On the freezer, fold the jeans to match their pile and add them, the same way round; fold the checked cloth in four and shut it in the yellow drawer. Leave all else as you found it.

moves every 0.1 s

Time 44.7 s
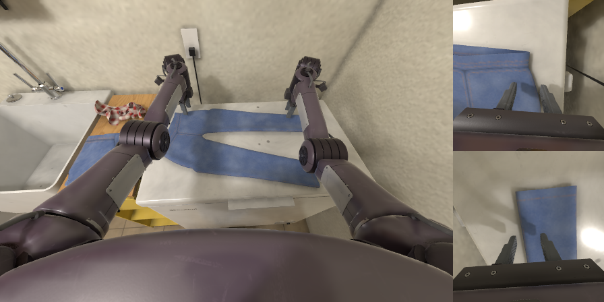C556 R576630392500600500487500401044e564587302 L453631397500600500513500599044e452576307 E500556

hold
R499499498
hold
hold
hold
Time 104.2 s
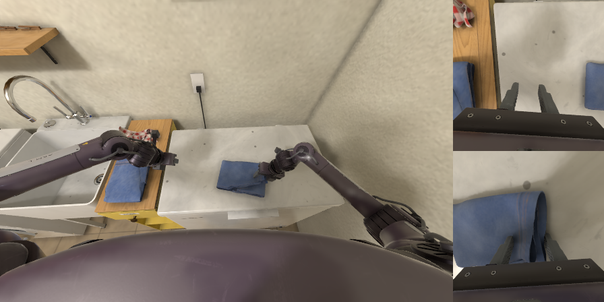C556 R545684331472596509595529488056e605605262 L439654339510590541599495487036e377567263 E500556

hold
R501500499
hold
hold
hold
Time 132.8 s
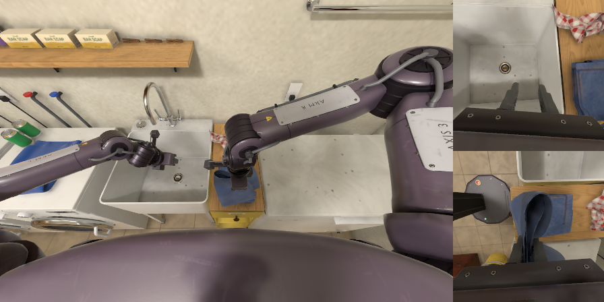C556 R511638307500600509494491599014e578540309 L439654338510590541599495487036e377567263 E500556

hold
hold
R500499501500501500500
R500499504499503500500
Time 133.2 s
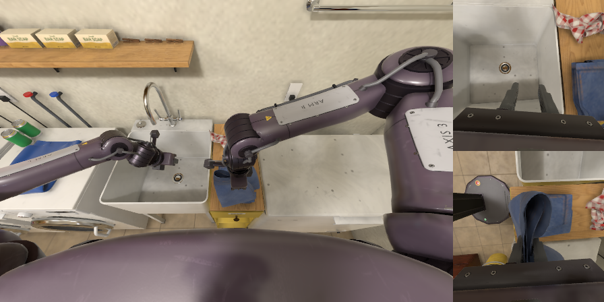C556 R510638307500600508495492600014e578540309 L439654338510590541599495487036e377567263 E500556

R500500506498505500500
R500500508498507500500
R500501508499507500500
R500502507499507500500
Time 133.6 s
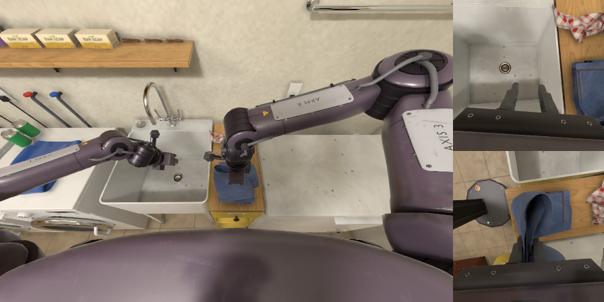C556 R510639311500600506506494600014e577541309 L439654338510590541599495487036e377567263 E500556

R501502505498508500500
R501503504498508501500
R501506503498506501500
R501508503498504500500
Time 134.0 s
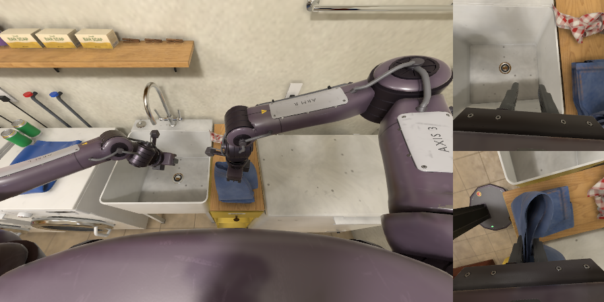C556 R510641313500600503516497599014e577543309 L439654338510590541599495487036e377567263 E500556

R501510502498503500500
R501511501498503501500
R501509499498502501500
R501505499
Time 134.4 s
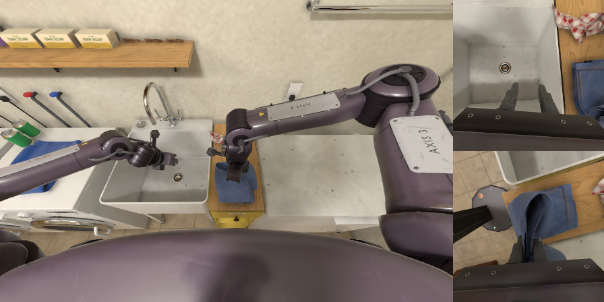C556 R510646314500600500519500598014e577546309 L439654338510590541599495487036e377567263 E500556

R501502498499501500500
hold
hold
R501499499
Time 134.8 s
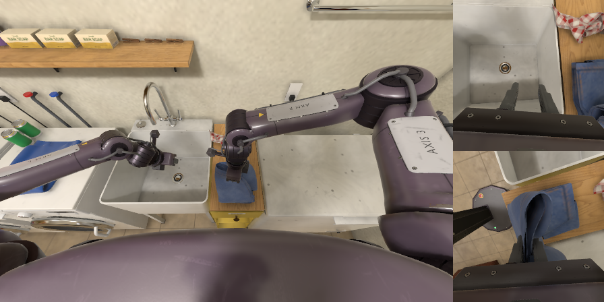C556 R510646314500600500519500598014e577547310 L439654338510590541599495487036e377567263 E500556

hold
hold
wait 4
R501500503499500500500
R501502508497499501500
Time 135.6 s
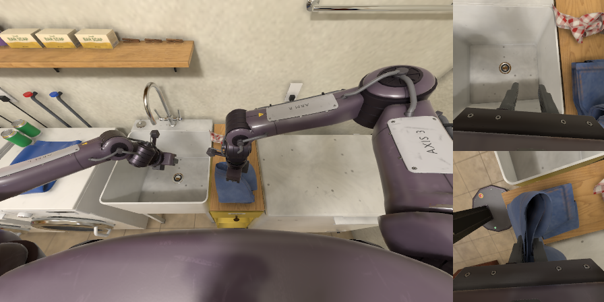C556 R510647315500600500519500598014e577547310 L439654338510590541599495487036e377567263 E500556

R502504513495498501500
R502506516495498501500
R502508517495498501500
R502508516495498501500e491503502
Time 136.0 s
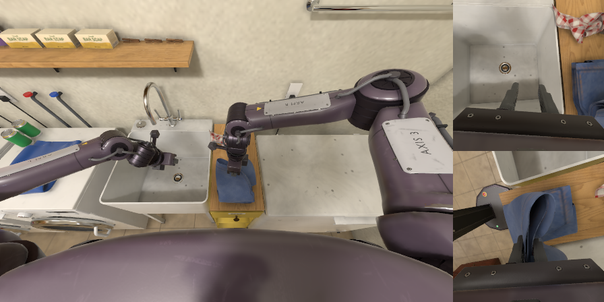C556 R510650322499600492515508598014e576549310 L439654338510591541599495487036e377567263 E500556

R502509515495498501500e488502502
R502509515495498501500e488506502
R502511515495498501500e487508503
R502511515496497501500e485507503
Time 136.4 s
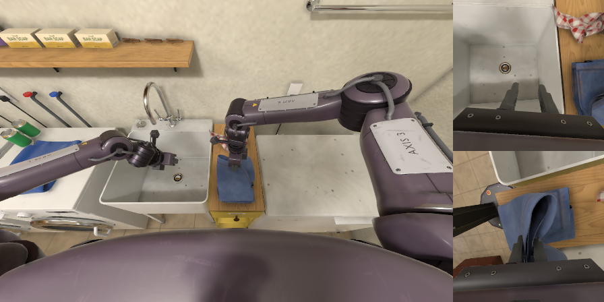C556 R510654329498599485512515598014e571551311 L439654338510590541599495487036e377567263 E500556

R503512514496497500500e483510502
R503513512495497500500e481511501
R503515511496497501500
R502515511496497501500
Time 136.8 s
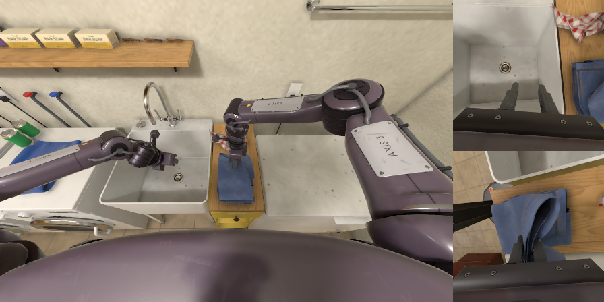C556 R511661336498598478507522597014e565555311 L439654338510591541599495487036e377567262 E500556

R502515510496497500500
R502516509496498500500
R503517508496498500500
R503518507496497500500
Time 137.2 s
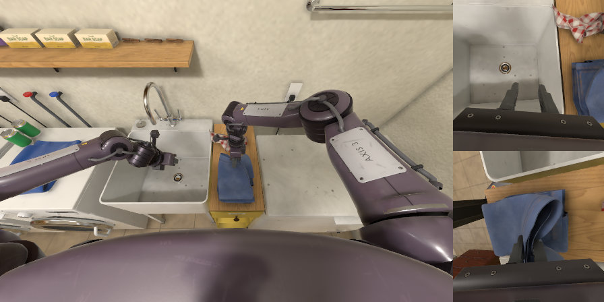C556 R511669341499596472504528596014e555562311 L439654338510590541599495487036e377567262 E500556

R502519505497497500500
R502519503497498500500
R503520501497498500500
R503519500498498500500
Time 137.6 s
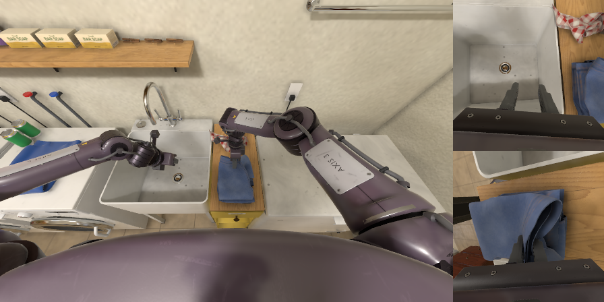C556 R512678343500595468501532595014e543571308 L439654338510590541599495487036e377567262 E500556

R503515499498498500500
R502510497
R501505495499499500500
hold
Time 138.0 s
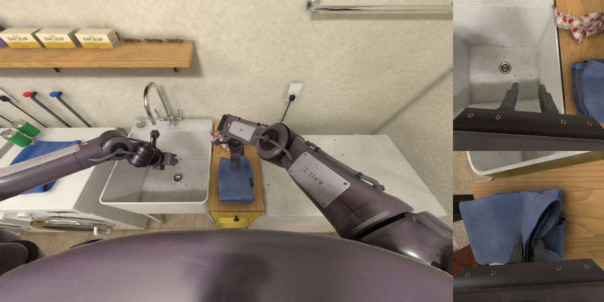C556 R512682345501594466499534594014e535577304 L440654338510590541599495487036e378567263 E500556

hold
hold
R502501496501500501540 L501499499
R502499497503500501540
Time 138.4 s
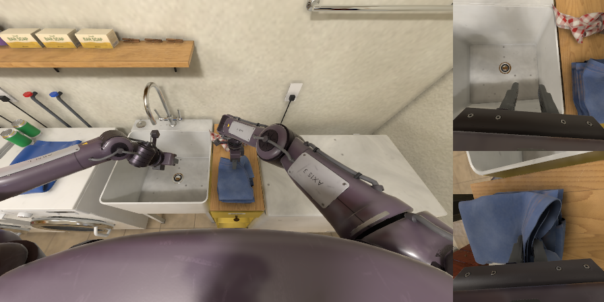C556 R512682345500594467499533594014e536577304 L440654338510590541599495487036e377567263 E500556

R502499499504500500540
R502499502504500500540
R503499503504500500540
R503498505506500500540
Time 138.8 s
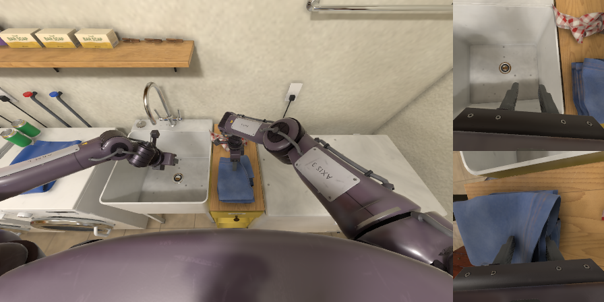C556 R512682347500596473498527596057e540575306 L439654338510591541599495487036e377567262 E500556

R502498505506500500540
R502498505506500501538
R501499505506500501500
R501498506506500500500
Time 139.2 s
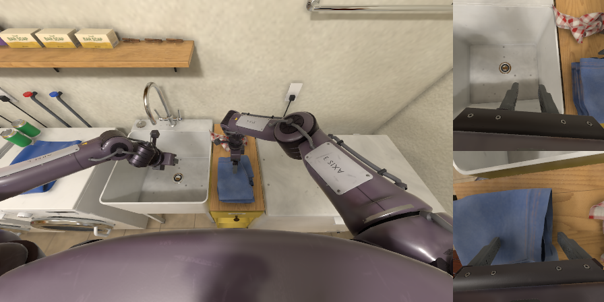C556 R512682350500598482498518598110e546572308 L439654338510590541599495487036e377567263 E500556

R501497506505500500500
R502495505505500500500
R501489503506500500500
R502482502507500500500
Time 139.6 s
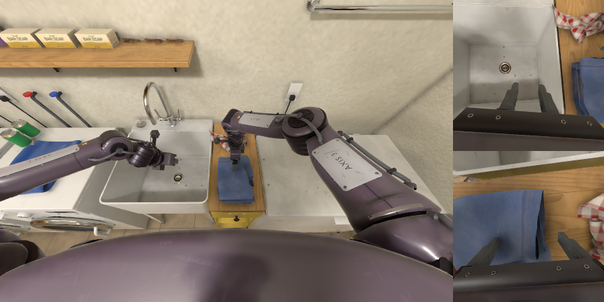C556 R512680353500599490498510599110e551569309 L439654338510590541599495487036e377567262 E500556

R504476500508500501500
R506473497508501501500
R510473495508503500500
R513477494508505500500
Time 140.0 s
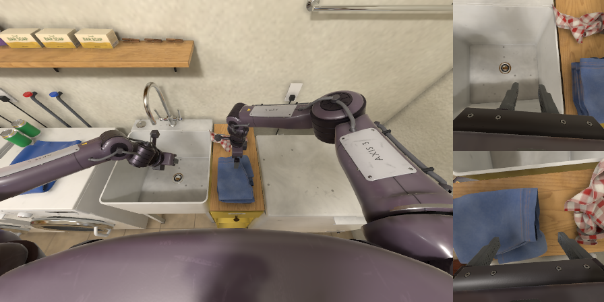C556 R514669353500600502500498600110e564560311 L439654338510590541599495487036e377567262 E500556

R509487495505503500500
R503496497502501500500
R500499499
hold
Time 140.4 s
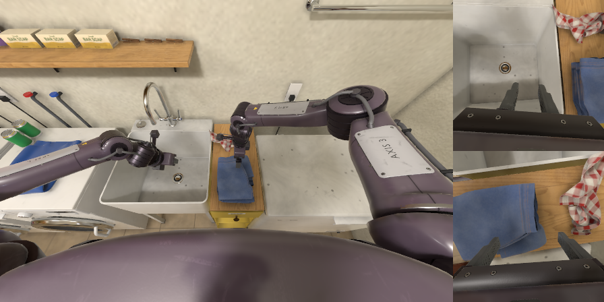C556 R516665352500600508504492600110e569558311 L439654338510590541599495487036e377567263 E500556

hold
hold
hold
hold
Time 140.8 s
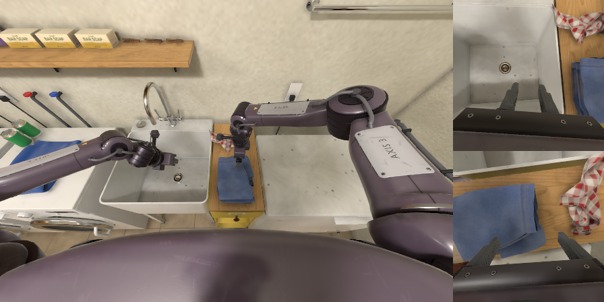C556 R516665352500600507503493600110e570558311 L439654338510590541599495487036e377567262 E500556

Re499506500 L501498499e501504502
R501499499e500507500 Le500507502
Re500506500 Le500508502
Re500506500 Le500509502
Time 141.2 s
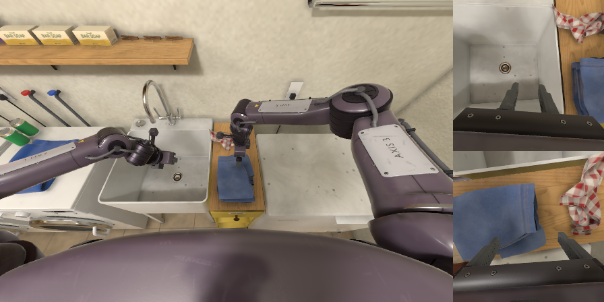C556 R516662352500600507503493600110e571556311 L439650338510590541599495487036e377566262 E500556

Re500507500 Le500510501
Re501508500 Le500512501
R501498499e501508500 Le500513502
Re501509500 Le500515502
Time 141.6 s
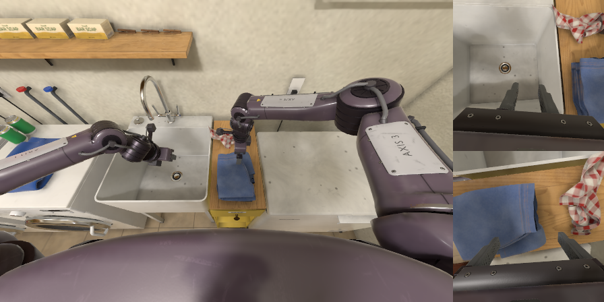C556 R516656352500600507503493600110e572553311 L439644338510590541599495487036e376564262 E500556

Re501509500 Le500515502
Re501510500 Le500515503
Re501511499 Le500516503
Re501511499 Le501517503
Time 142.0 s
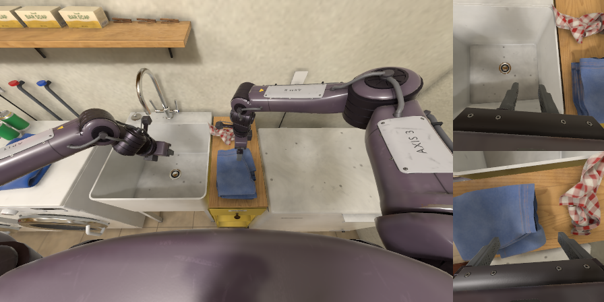C556 R516647352500600507503493600110e574548310 L439635338510590541599495487036e376561262 E500556

Re500510499 Le501516503
Re500510499 Le501515504
Re500511499 Le501516504
Re499511499 Le501516504
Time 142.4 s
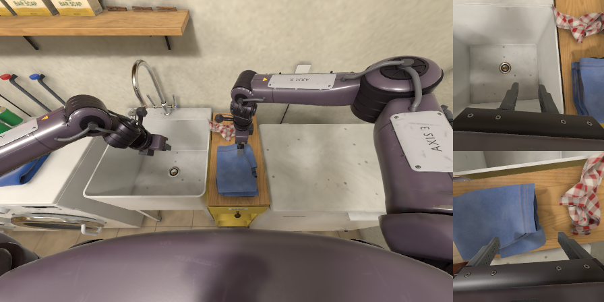C556 R516638352500600507503493600110e575543310 L439626338510590541599495487036e376559262 E500556

Re499511499 Le501517505
Re499511499 Le502518505
Re499510499 Le502515505
Re499509499 Le502513505
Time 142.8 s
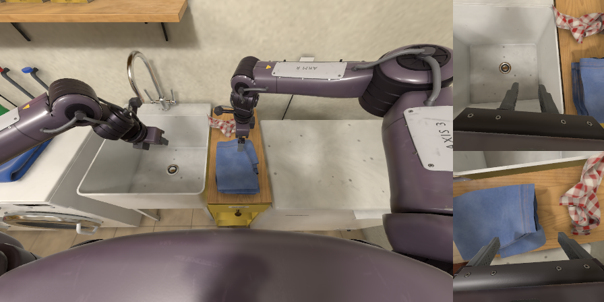C556 R516629352500600507503493600110e576539309 L439617338510590541599495487036e376558263 E500556

Re498508499 L501500499e502512505
R501500499e498507499 Le502509504
Re498506500
hold
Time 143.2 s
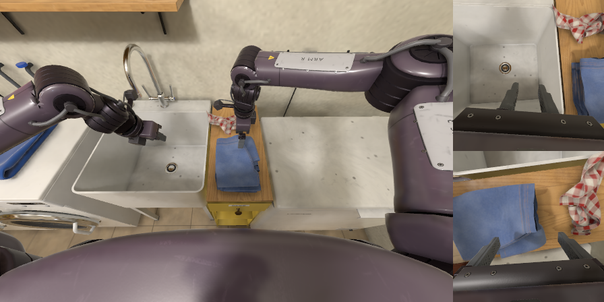C556 R516624352500600507503493600110e576536308 L439612338510590541599495487036e376556264 E500556

Re497503501 Le501504503
hold
hold
hold
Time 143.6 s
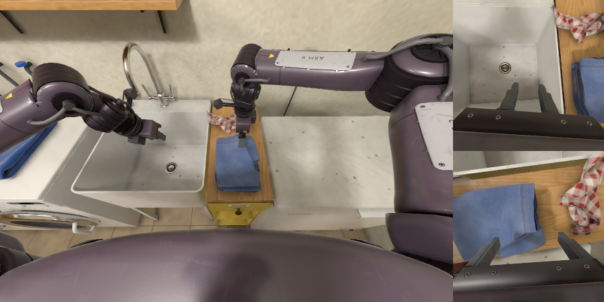C556 R516623352500600507503493600110e576536308 L439611338510590541599495487036e376556264 E500556

hold
hold
Re498502500 Le501503503
hold
Re498505500 Le502508504
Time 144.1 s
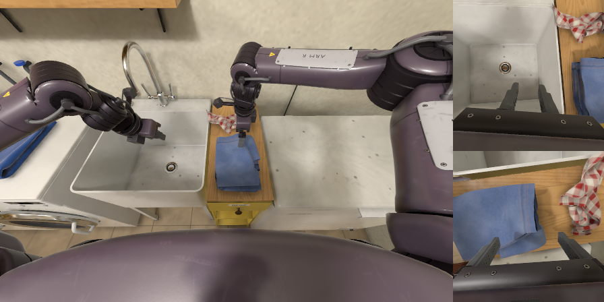C556 R516622352500600507503493600110e576535308 L439610338510590541599495487036e376555264 E500556

Re498508499 L502498499e502511505
R502499499e498509499 Le502510505
Re498509499 Le501506504
Re497509498 L501498499e501502503
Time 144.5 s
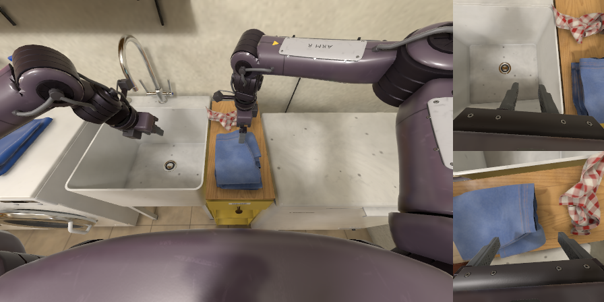C556 R516615352500600507503493600110e577531307 L439603338510590541599495487036e376552265 E500556

R501500498e497510498 Le501501502
Re497509499 Le501501502
Re497509499 Le502501502
Re497509499 L501500499e502502501
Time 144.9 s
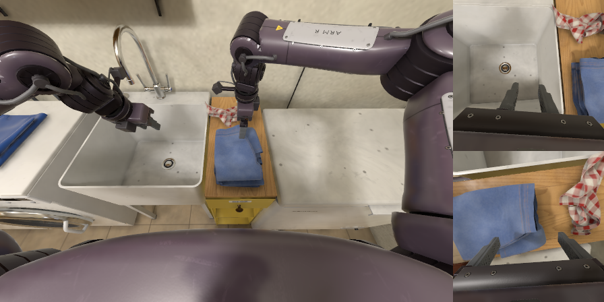C556 R516607352500600507503493600110e577527306 L439596338510590541599495487036e376545265 E500556

Re497508499 Le502502501
hold
R501500499e497504500 L501500499e501501502
hold
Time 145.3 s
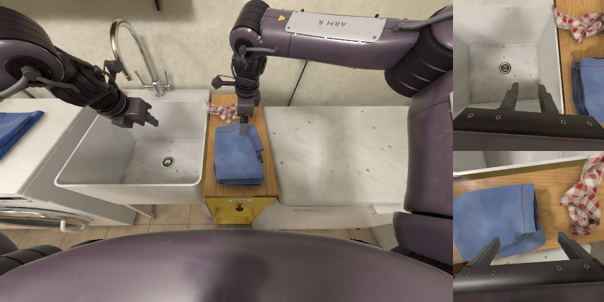C556 R516604352500600507503493600110e576526305 L439592338510590541599495487036e377542265 E500556

hold
hold
hold
R499501505500500500492e491496501 L500501507500499500508
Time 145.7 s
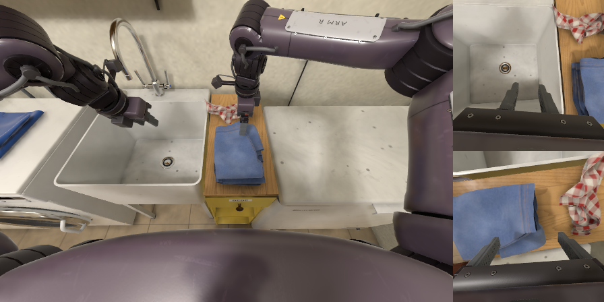C556 R516604353500600507503493600110e576526306 L439592339510590541599495487036e377542265 E500556

R497501512500499500500e483492501 L498502516501498501500e505493509
R494501519e476490501 L497504525502498502500e508487512
R493502524500499500500e470491501 L498505531502497502500e510485516
R493503525500498500492e468495502 L500506533502497501500e513487519
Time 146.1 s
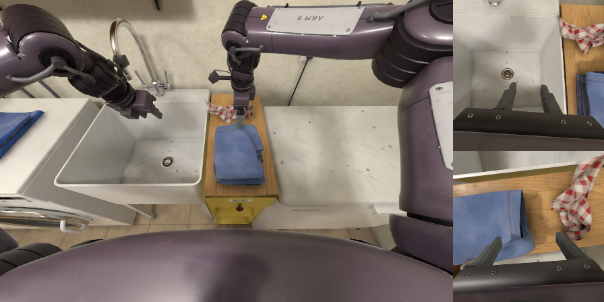C556 R513605362500600507502493600095e567522305 L438595351507590543600497491044e380538270 E500556

R493504523500498500500e470503503 L501507533502497501500e514492521
R494505521501498500492 L503507533502497502500e515495523
R495506520501498500500 L505508532503496502500
R495507519500499500492 L507508532503496501500
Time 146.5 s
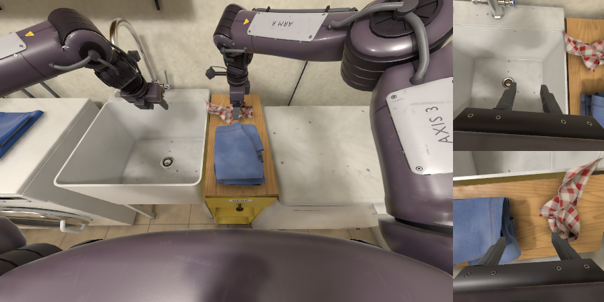C556 R510608372500600507499493600079e555524307 L439599366502589546600499496044e386535279 E500556

R494508517500499500500 L509510531502496501500
R495510514500499500492 L511510530502495501500
R496511513 L513511528502495500500
R497512511500500500492 L516511527502496500500
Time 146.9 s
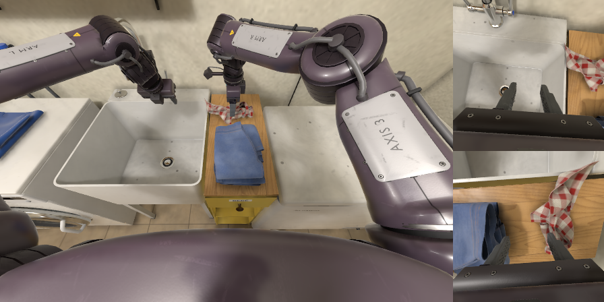C556 R507612379500600506498494600063e544531307 L444604380498588548600500503044e395536289 E500556

R497514509 L518511526501496500500
R498515508500500500492 L520511525501496500500
R498514506 L520511523502496500500
R498511503500500501492 L516509517502497500500
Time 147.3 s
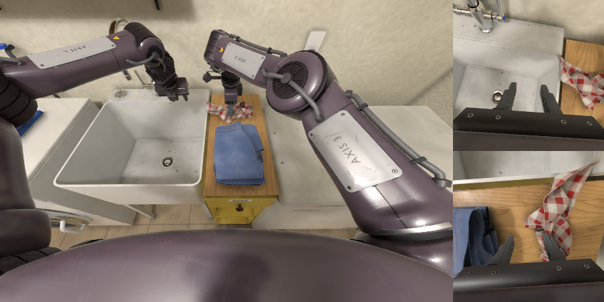C556 R505619383500600505497495600047e534541306 L452609391496587549600500509044e407538299 E500556

R500508500e494511499 L512505510501498500500
R502504498500501500492e498504500 L506502504
Re498503500
R502499496500500500497 L501499498
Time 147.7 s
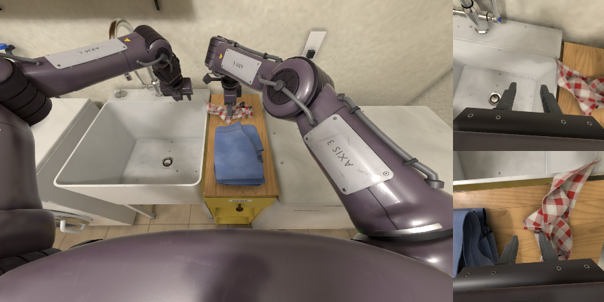C556 R505621384500600505498495600035e532543306 L454611393495587550599500510044e411539301 E500556

hold
L501499499
hold
hold
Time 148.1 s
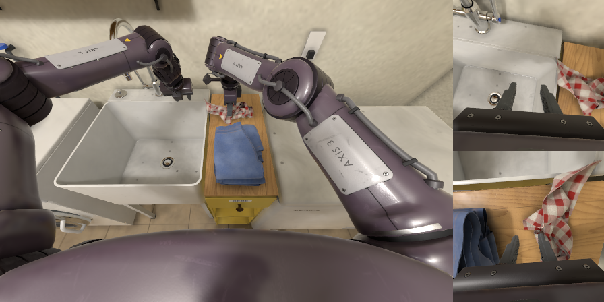C556 R505621384500600504498496600035e532543306 L454611393495587550599500510044e411539301 E500556

R502499495
R503499494 L502499498
R503499495501500500500
hold
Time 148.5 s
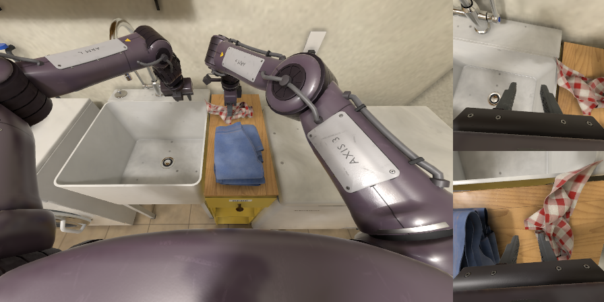C556 R505621383500600505498495600035e534541307 L454611393495587550599500510044e411539302 E500556

hold
L501499499
R503504497500500502500
R504514498500500505500
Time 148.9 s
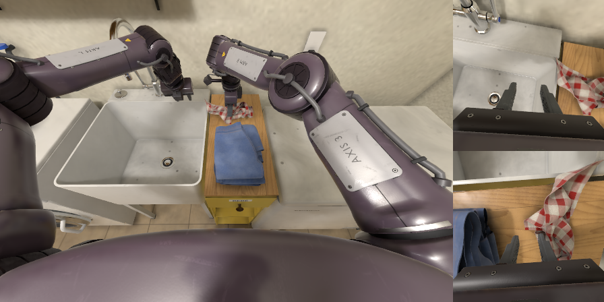C556 R505622384498600505498495600035e535541307 L454611393495587550599500510044e411539302 E500556

R505522500500500506500
R503526500500500504500
R501525500
R499523498
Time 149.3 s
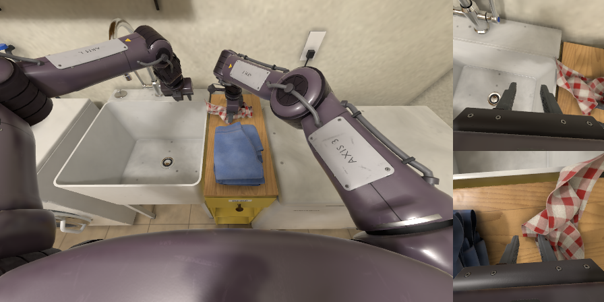C556 R505634385493600505498495600035e537548308 L454611393495587550599500510044e411539301 E500556

R500518498
R501512497
R502507497
R503505497
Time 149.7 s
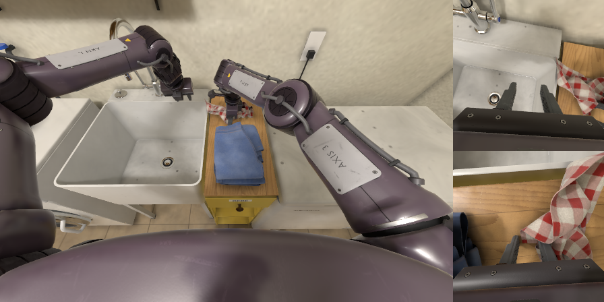C556 R505639385493600505498495600035e535553308 L454611393495587550599500510044e411539302 E500556

hold
R502502496
hold
hold
R502502496500500500497
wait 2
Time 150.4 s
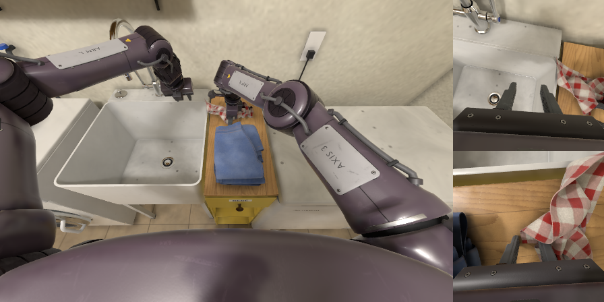C556 R505639385494600505498495600035e535553308 L454611393495587550599500510044e411539302 E500556

R502502496500500501496
hold
R502502497500500500497
hold
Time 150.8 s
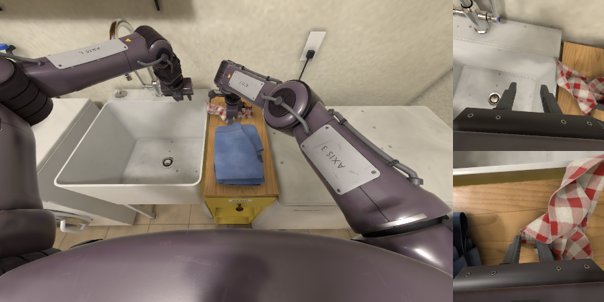C556 R505639385493600505498495600028e535553308 L454611393495587550599500510044e411539302 E500556

R501502497500500500497
hold
R502502496500500501497
hold
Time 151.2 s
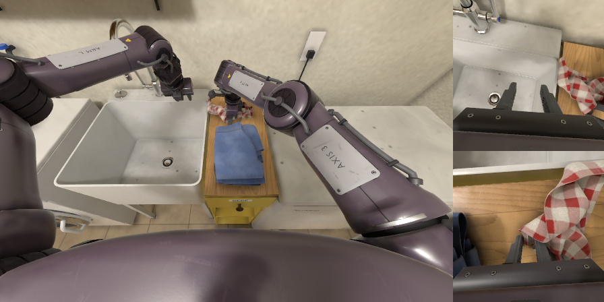C556 R505639386493600505498494600022e535553308 L454611393495587550599500510044e411539302 E500556

R502502495499500500497
hold
R502502495500500500497
hold
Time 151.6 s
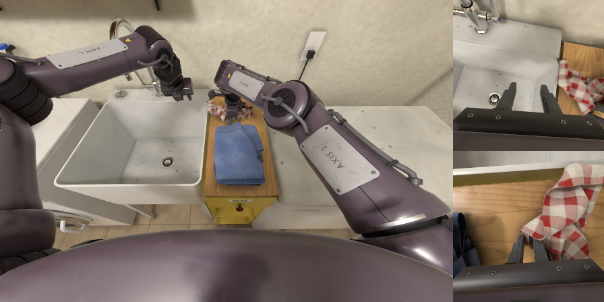C556 R505639386493600506498494600016e535554308 L454611393495587550599500510044e411539302 E500556

R502502494499500500497
hold
R501502495499500500497
hold
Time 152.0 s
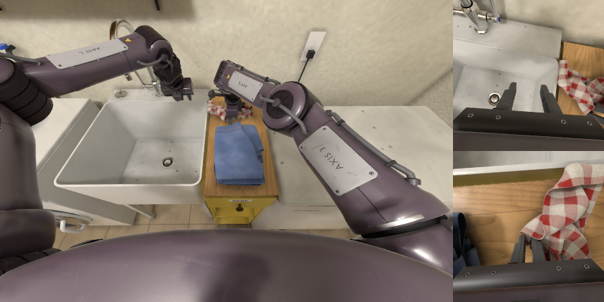C556 R505639386494600505498495600011e534554308 L454611393495587550599500510044e411539302 E500556

R502502494500500501497
L501499499
R502502495499500500497
R502502495499500500500
